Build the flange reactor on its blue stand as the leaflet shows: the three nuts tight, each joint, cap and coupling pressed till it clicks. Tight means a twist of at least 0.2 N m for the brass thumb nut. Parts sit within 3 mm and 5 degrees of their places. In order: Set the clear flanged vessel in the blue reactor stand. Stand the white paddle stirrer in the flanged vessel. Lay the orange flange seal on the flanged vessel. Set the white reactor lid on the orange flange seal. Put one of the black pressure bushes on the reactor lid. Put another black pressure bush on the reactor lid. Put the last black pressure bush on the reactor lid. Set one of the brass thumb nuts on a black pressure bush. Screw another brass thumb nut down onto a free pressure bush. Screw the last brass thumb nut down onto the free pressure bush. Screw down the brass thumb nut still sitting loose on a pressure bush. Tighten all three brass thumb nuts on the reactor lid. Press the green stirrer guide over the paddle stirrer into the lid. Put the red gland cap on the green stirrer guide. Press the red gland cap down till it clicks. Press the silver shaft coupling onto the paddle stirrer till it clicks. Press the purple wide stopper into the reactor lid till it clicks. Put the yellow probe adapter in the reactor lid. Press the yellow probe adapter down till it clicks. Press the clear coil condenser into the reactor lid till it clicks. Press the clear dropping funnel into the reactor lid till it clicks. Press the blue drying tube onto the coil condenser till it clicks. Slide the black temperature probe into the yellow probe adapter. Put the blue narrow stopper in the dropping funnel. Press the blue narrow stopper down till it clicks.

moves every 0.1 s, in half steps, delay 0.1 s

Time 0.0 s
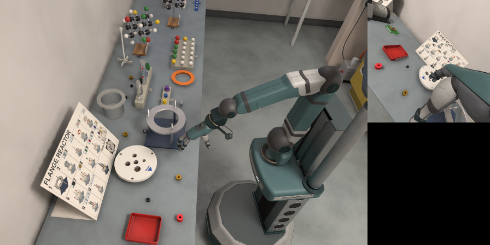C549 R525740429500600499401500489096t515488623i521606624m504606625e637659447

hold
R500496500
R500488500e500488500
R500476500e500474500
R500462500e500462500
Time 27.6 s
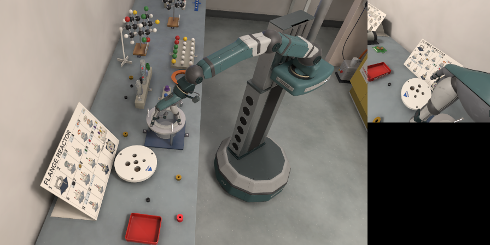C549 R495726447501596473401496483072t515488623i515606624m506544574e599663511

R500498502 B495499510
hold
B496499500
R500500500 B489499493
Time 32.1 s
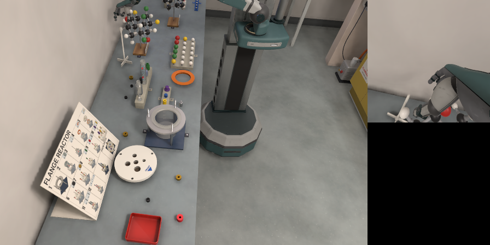C549 R421726652486596476408497539043t515506625i515585626m506544574e544668650

Rt500509500i500489500
Rt500508500i500488500
Rt500508499i500494499
Rt500509499i500494499
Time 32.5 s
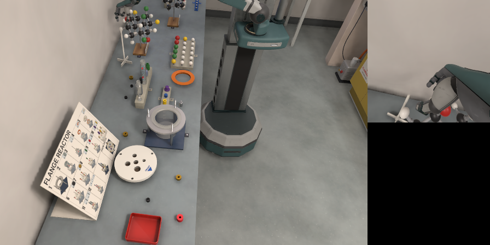C549 R421726652486596476408496539026t515517625i515571626m506544574e544668650

Ri501490498
Rt500499500i500500501
Rt500503500i500500501
Rt501518496i502485496m500500499
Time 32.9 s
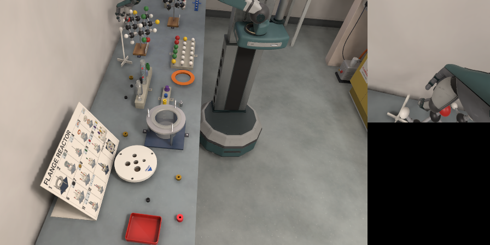C549 R421726652486596476408496539018t515523624i516567625m506544574e544668650

R499504492500498500500t500504500i499500500m500500501
R497514477500496500500i499503500m500500501
R495522465500494500500
R495526461500494500500
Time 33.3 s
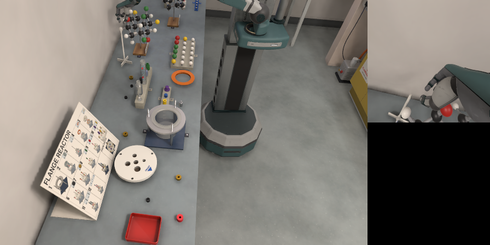C549 R421727649487596476408496538011t515528624i515565625m506544575e544669648

R496530467501496502500
R499534481
R501536491500498500500
R500532496
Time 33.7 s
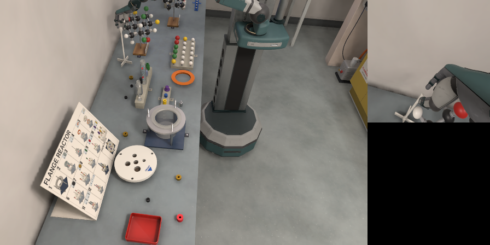C549 R420734643486596476407496535013t515527624i515567625m506544575e543672646

R499522498
hold
hold
Rt500501500
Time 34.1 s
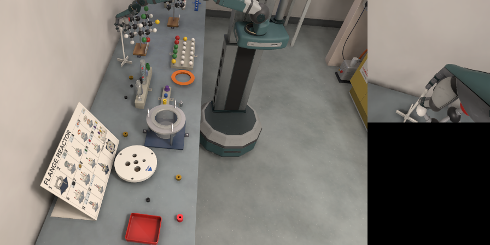C549 R420738643487596476406496535013t515527624i515567625m506544575e542673646

R500500500t500505500i500496500
hold
Rt500504500i500496500
Rt500504500i500496500
Rt500504500i501496500
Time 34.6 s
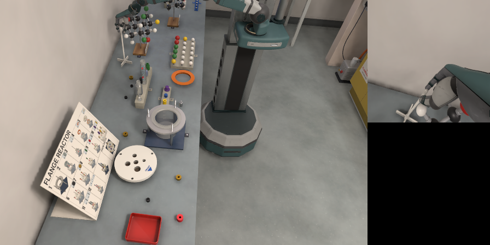C549 R420738643487596476406496535007t515532624i515563625m506544575e542673646

Rt500504500i501496500
Rt500504500i501496500
Rt500504500i500496500
Rt500504500i500496500
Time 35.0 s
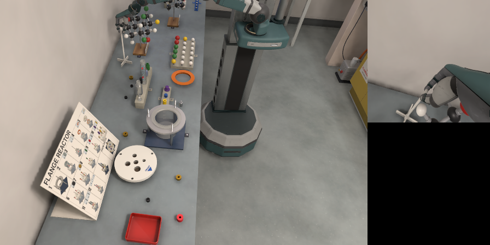C549 R420738643487596476406496535000t515536624i516558625m506544575e542673646

Rt499500500i500499500
Rt500504498i500496498m500500498
Rm500500497
Rt501506499i501495499m500500497
R500498500m500500497
